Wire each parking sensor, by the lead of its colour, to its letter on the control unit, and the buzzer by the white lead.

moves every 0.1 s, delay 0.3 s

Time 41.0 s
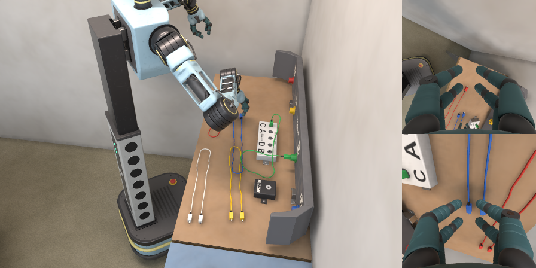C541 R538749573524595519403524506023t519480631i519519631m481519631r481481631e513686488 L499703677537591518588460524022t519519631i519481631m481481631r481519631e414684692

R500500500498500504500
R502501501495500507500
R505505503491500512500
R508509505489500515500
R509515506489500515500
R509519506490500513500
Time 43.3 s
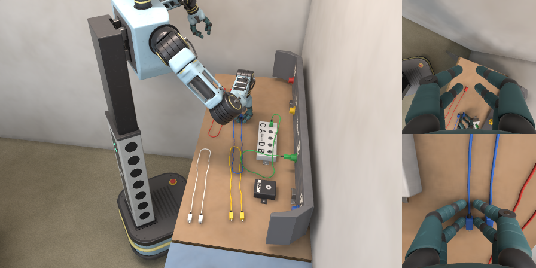C541 R542761576500600500400500504008t519489631i519513631m481515631r481487632e518693504 L499703677537591518588460524022t519519631i519481631m481481631r481519631e413684692

Rt500505500i500496500
Rt500505500i500495500
Rt500506500i500494500
Ri500493499
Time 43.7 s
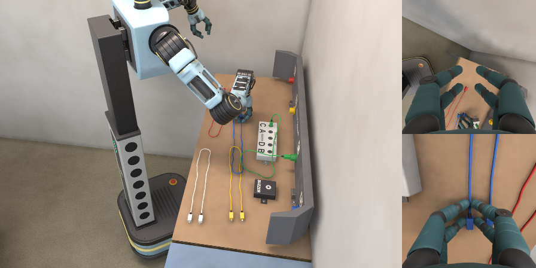C541 R542761576500600500400500504000t519494631i519510631m481516631r481487631e518693504 L499703677537591518588460524022t519519631i519481631m481481631r481519631e414684692

Rt500505497i500493497m500495498r500504499
Rt500521488i500470482m500472486r500527486
Rt500533476i500455462m500456468r500543468
Rt500538467i500450448m500451455r500547455
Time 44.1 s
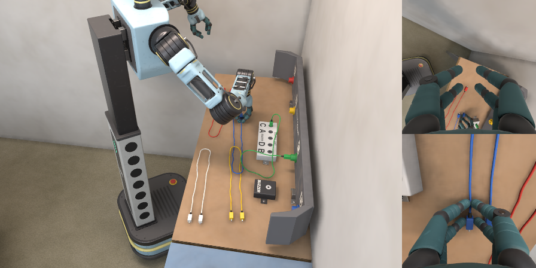C541 R542761576500600500400500504000t519495633i519510633m481516631r481487631e519693504 L499703677537591518588460524022t519519631i519481631m481481631r481519631e413684692

Rt500537468
Ri500452450
Rt499534471
R500495499
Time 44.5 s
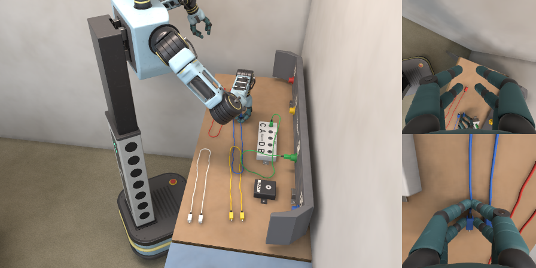C541 R542761576500600500400500504000t519498631i519508631m481513630r481490630e518693504 L499703677537591518588460524022t519519631i519481631m481481631r481519631e414684692

R500487498
R499477487
R497469471
R495468454
R494474441
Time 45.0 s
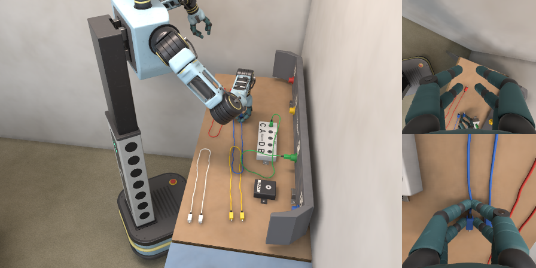C541 R542759576500600500400500504000t519498630i519508631m481513630r481490630e519692502 L499703677537591518588460524022t519519631i519481631m481481631r481519631e413684692

R495480434
R495485431
R496489431
R496491431
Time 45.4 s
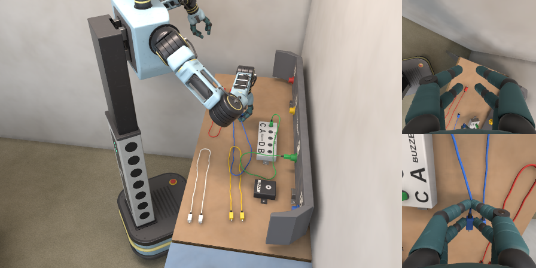C541 R541749560500600501400500504000t519498630i519508631m481513630r481490630e516680485 L499703677537591518588460524022t519519631i519481631m481481631r481519631e413684692

R496492431
R496493431
R496494431499505499500
R496495431499513496500
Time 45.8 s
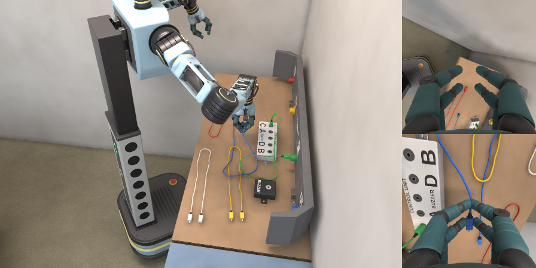C541 R540745535500600501400500504000t519498630i519508631m481513630r481490630e509657470 L499703676537591518588460524022t519519631i519481631m481481631r481519631e413684692

R495495431499521494500e479445499
R495496431499526492500
R495497431499528492500
R496498430500529493500
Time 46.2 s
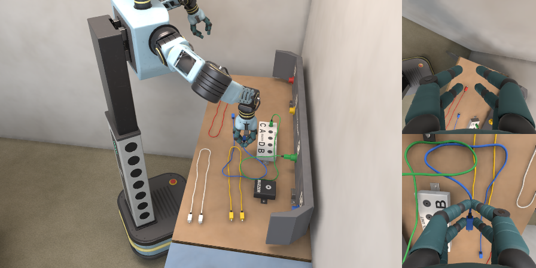C541 R540743514502600500401502510000t519498630i519507631m481513630r481490630e504639467 L499703676537591518588460524022t519519631i519481631m481481631r481519631e414684692

R498499430501530494500
R500499430502531494500
R502500431503533495500
R504500430504534496500
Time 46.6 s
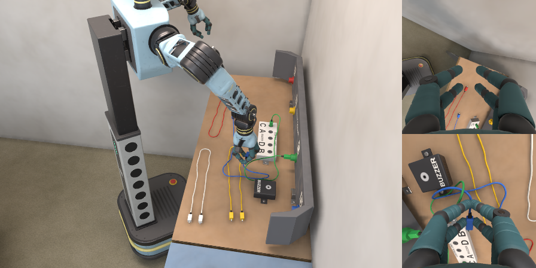C541 R539743486511599498412511546000t519498630i519507631m481513630r481490630e496622468 L499703676537591518588460524022t519519631i519481631m481481631r481519631e414684692

R509501431504537499500
R513502433505540501500
R519503441506541504500
R522503452506540506500
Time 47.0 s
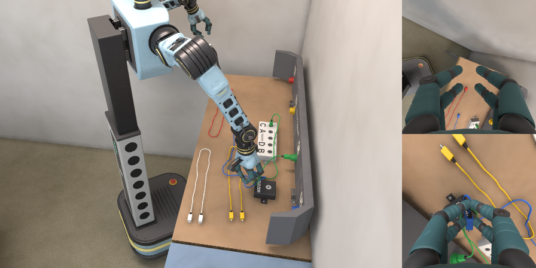C541 R541743461516599497438512578000t519498630i519508631m481513630r481490630e492624466 L499703676537591518588460524022t519519631i519481631m481481631r481519631e414684692

R524502467505536507500
R523501479504531507500
R520501489502524506500
R515500495501519505500
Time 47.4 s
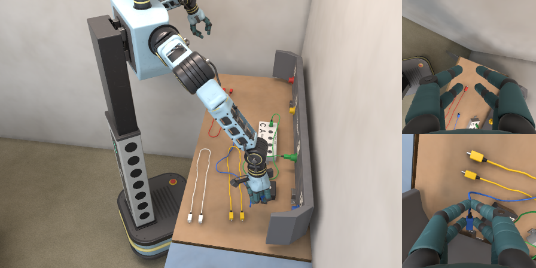C541 R548744441509600498482503598000t519498630i519507631m481513630r481490630e496635464 L499703676537591518588460524022t519519631i519481631m481481631r481519631e414684692

R509500498500512503500
R504499499500506501500
hold
hold
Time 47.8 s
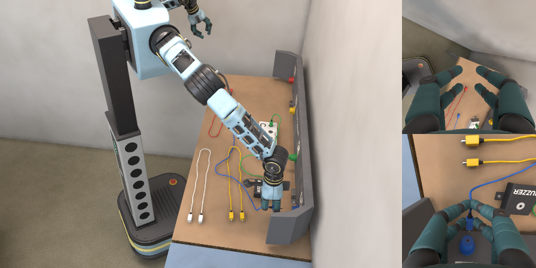C541 R555745437501600500511500599000t519498630i519507631m481513630r481490630e501643465 L499703676537591518588460524022t519519631i519481631m481481631r481519631e414684692

hold
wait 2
R499499501
hold
hold
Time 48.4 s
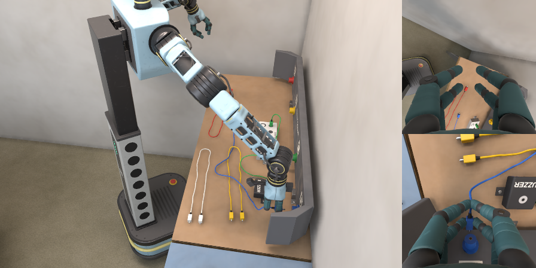C541 R556745437500600500514500599000t519498630i519507631m481513630r481490630e501643465 L499703676537591518588460524022t519519631i519481631m481481631r481519631e414684692

R499499501
R505499501500499501500
R510498501500498502500
R511499500500499502500
R510499500
R507499499
R507498499
